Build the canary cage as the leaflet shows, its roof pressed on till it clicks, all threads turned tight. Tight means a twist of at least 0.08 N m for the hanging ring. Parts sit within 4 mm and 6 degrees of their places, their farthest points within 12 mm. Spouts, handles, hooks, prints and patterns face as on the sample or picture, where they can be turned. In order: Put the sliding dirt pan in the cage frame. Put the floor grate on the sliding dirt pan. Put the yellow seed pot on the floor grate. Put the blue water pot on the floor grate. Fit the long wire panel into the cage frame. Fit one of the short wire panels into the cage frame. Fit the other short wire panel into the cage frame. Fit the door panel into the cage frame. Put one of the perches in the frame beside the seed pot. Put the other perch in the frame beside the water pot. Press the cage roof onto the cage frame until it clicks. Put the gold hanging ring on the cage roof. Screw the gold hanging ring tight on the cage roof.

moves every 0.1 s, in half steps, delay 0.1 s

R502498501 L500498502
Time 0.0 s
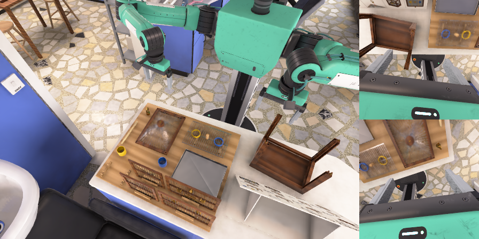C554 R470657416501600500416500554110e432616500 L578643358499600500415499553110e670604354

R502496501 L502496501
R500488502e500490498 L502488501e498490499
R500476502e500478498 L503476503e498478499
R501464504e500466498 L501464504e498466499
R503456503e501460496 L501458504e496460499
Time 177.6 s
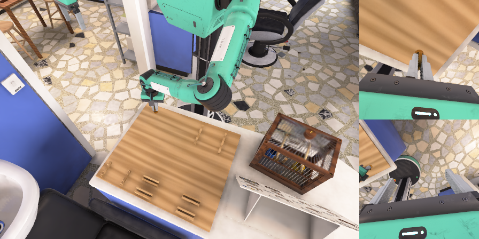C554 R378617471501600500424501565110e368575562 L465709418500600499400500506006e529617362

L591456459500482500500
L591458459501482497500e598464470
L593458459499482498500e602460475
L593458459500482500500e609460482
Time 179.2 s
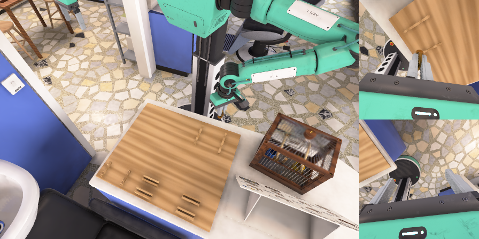C554 R378617471501600500424500565110e368575562 L544672382500600500412500453006e632586384

L591458459499482498500e577494603
L591458459500482500500e570502606
L590458460500482500500e555504596
L591456459499482498500e543502586
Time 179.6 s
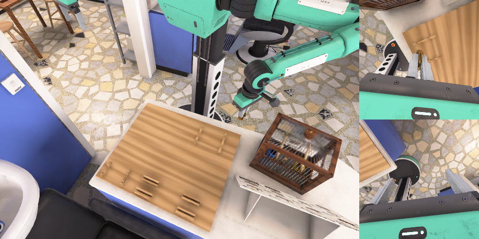C554 R378617471501600500424500565110e368575562 L564663373499600500419500442006e648586407

L591458459499482498500e533504577
L590458460500482500500e525504570
L590456460500482500500e520504561
L590456460499482498500e516506552
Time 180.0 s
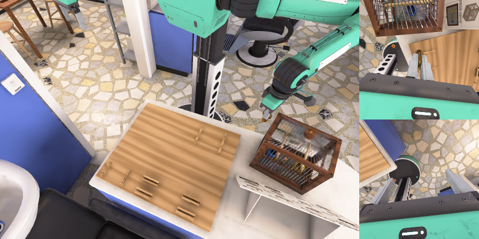C554 R378617471501600500424500565110e368575562 L583654364499600500427500431006e654587423

L591458459499482498500
L593462459499482498500
L591466459500482500500e505500524
L588478461500482500500e506504519
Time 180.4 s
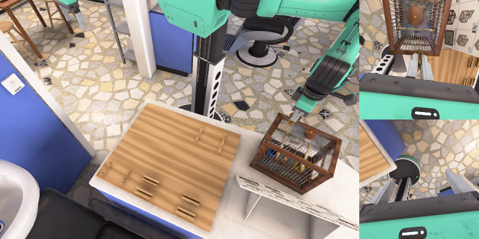C554 R378617471501600500424500565110e368575562 L603646355500600500437500422006e656587431

L578490465497484499500e503502512
L558506477499488498500e502500506
Re499496498 L532514487499492498500e501498497
L513510495
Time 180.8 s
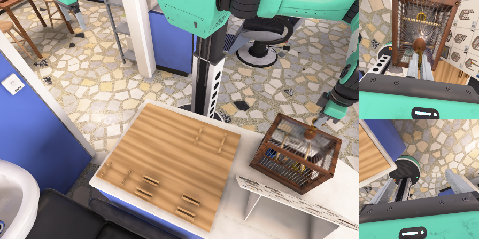C554 R378617471501600500424500565110e368576562 L616647349500600500445500417006e657588433

hold
L500500504
hold
hold
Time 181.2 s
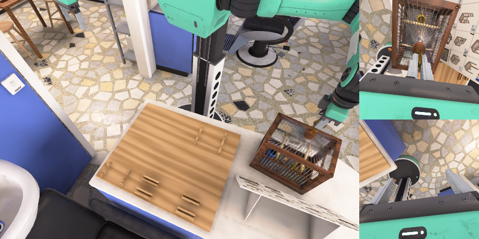C554 R378617471501600500424500565110e368575562 L616647349500600500445500416006e657587432

hold
L500498504
hold
L500498504
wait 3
L501502502
L501508502501502502500
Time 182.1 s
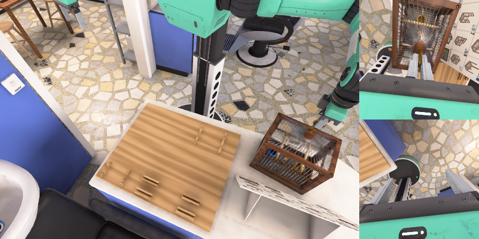C554 R378617471501600500424500565110e368575562 L616647349500600500445500416006e657587433

L501510502
L501508502
L501506502
L501508504
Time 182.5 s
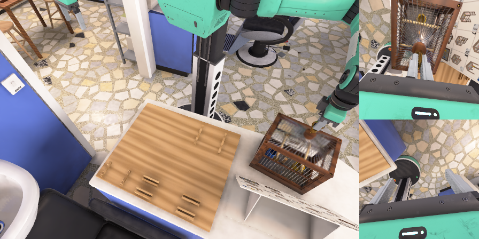C554 R378617471501600500424500565110e368575562 L616650349499600500444500417006e657587432

L501508504
L501508504
L501506502
L501506502
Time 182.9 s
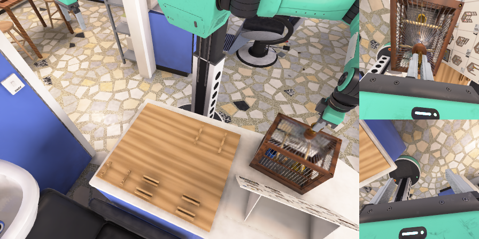C554 R378617471501600500424500565110e368575562 L616652349499600500444500417006e657587432

L501508502
hold
hold
hold
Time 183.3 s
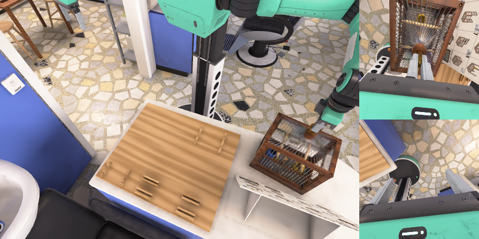C554 R378617471501600500424501565110e368575562 L616652349500600500444500417006e657587432

L501506502500532500500e500504500
L501506504500566500500
L501506504500590500500e499498498
L501504504500604500500
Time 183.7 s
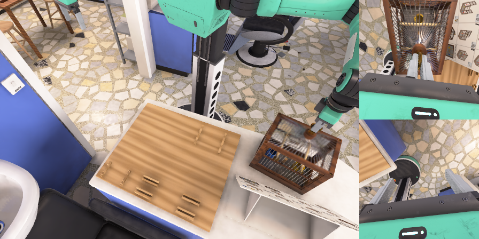C554 R378617471501600500424500565110e368575562 L616652349500600500421500438006e657587432

L501504504500612500500e499498498
L501502502500614500500
L501502502501614502500e499502496
L501502502500614500500
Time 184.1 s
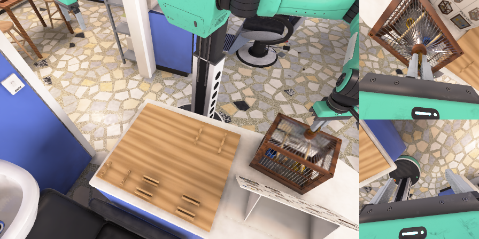C554 R378617471501600500424500565110e368575562 L616652349500600500401500515006e657586432

L501500504500614500500e499498496
L503500503500612500500
L501500502500612500500e501496497
L501500502500612500500
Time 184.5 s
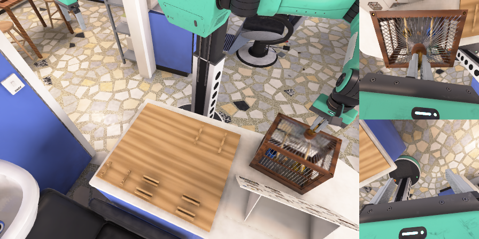C554 R378617471501600500424500565110e368575562 L616652349500600500445500584006e657585432

L501500502500614500500e501498497
L501500502500612500500
L501500502500604500500e501498497
L501500502500586500540
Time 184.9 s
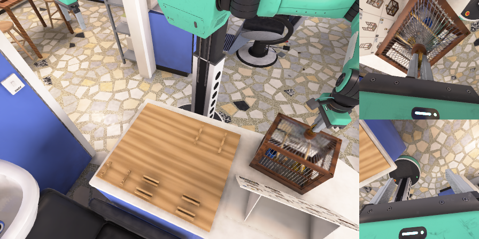C554 R378617471501600500424500565110e368575562 L616652349500600500525500597006e657584432

L503500501501524502540
L501498504500458500531e502502499
L501498504500414500500
L501498504500396500500e498510501
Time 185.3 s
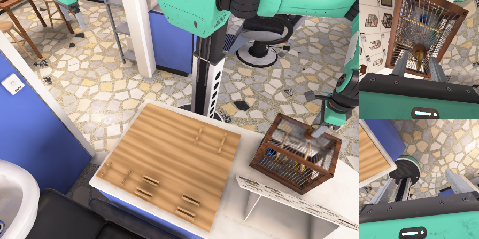C554 R378617471501600500424500565110e368575562 L616653349500600500527500596048e657584432

L501498504500388500500
L499498503500388500500e499502498
L499498503500388500500e499504496
L501498502500388500500
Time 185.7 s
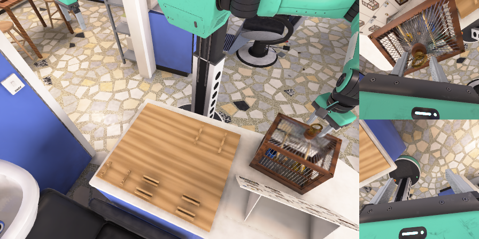C554 R378617471501600500424500565110e368575562 L616653349500600500439500579048e657585432

L501498502500388500500e499504498
L501498502500388500500
L501498502500388500500e500506500
L501498504500388500500
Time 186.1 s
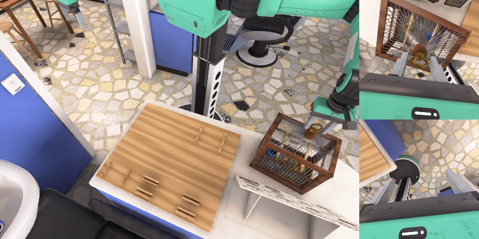C554 R378617471501600500424500565110e368575562 L616653349500600500400500508048e657586432

L500498504500388500500e500506500
L499498503500388500500
L501498502500396500500e500506500
L501498502500414500460
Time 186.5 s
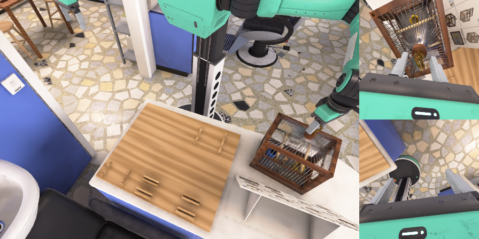C554 R378617471501600500424500565110e368575562 L616653349500600500425500433048e657587432

L501498502500474500460e499506498
L500498504500542500460
L500498504500586500500e499500496
L501498504500606500500
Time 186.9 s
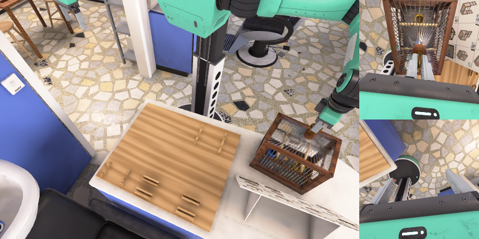C554 R378617471501600500424500565110e368575562 L616652349500600500416500446006e657587432

L501498504500612500500e499498496
L501498504500606500500
L501498504500582500500
L501498504500554500500
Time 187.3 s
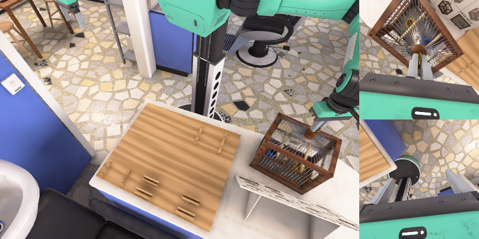C554 R378617471501600500424500565110e368574562 L616653349500600500401500511006e657586432

L501498504500540500500e499506496
L501498504500536500500
L501498504500536500500
L501498504500542500500
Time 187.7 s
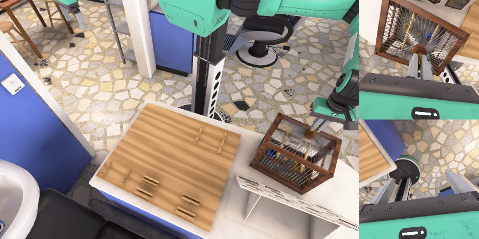C554 R378617471501600500424500565110e368574562 L616653349500600500410500544006e657586432

L501498504500568500500e501496497
L503498503500596500500
Re499506496 L503498503500608500500e499500498
L503498503500610500500
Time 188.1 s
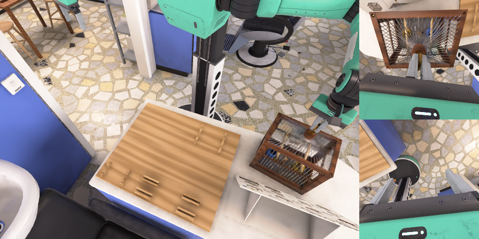C554 R378617471501600500424500565110e368576562 L616653349500600500446500584006e657585432

L503498503500612500500e499498498
L503498503500612500500
L503498503500606500500e501496497
L503498503500592500500
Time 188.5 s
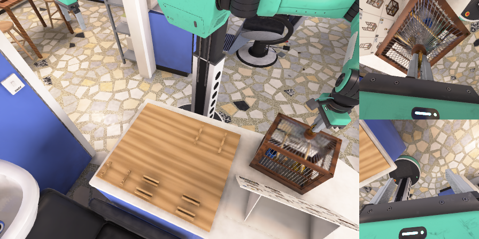C554 R378617471501600500424500565110e368576562 L616653349500600500525500597006e657584432

L503498501500556500500
hold
hold
hold
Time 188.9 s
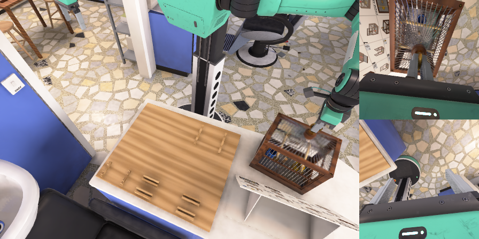C554 R378617471501600500424500565110e368576562 L616653349500600499556500583006e657584432

L503498501500468500540e502506499
L503498501500434500540
L503498501500408500529e502504499
Re501490502 L501498502500396500500
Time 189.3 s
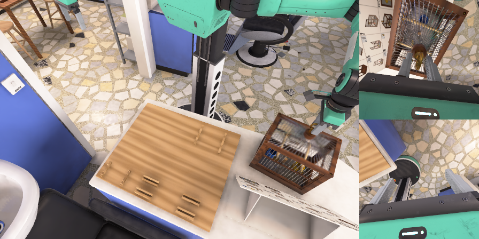C554 R378617471501600500424500565110e368576562 L616653349500600500518500598048e657584432

L501498504500388500500e500506500
L501498504498388501500
L499498503498388501500e500506500
L499498503500388500500e499508498
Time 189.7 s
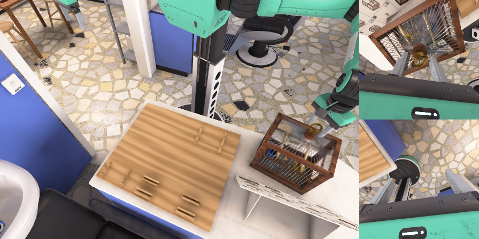C554 R378617471501600500424500565110e368575562 L617653349500600499448501585048e657585432

L501498502500388500500
L501498502500388500500e500504500
L501498502500388500500
L501498502498388501500e501504502
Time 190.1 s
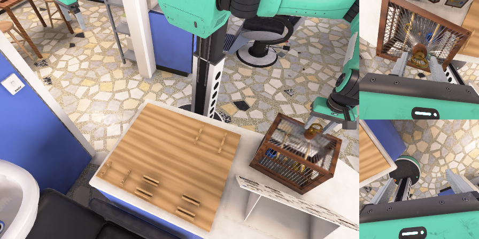C554 R378617471501600500424500565110e368575562 L616653349501600500400501509048e657586432

L500498504498386501500e500508500
L500498504500388500500
L501498502500396500500e497508499
L501498502500414500460
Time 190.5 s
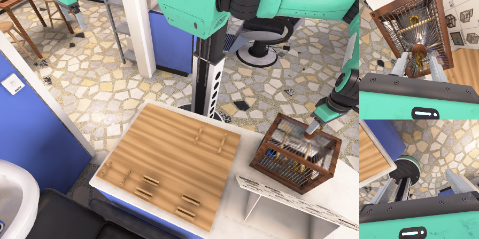C554 R378617471501600500424500565110e368575562 L616653349501600500420500440048e657588432

L501500502498476501460
L501500504500542500460e499502498
Re499506498 L500496504500586500480
L500496504500604500500
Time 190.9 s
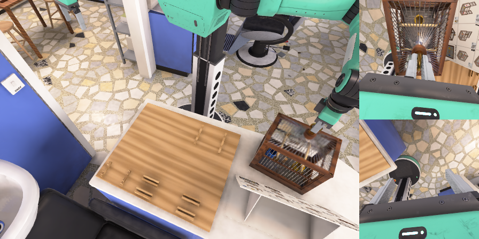C554 R378617471501600500424500565110e368575562 L616653349501600499421500438006e657588433

L500496504500612500500
L501496504502612499500e501488497
L501496504502612499500
L501496504500612500500e499496496
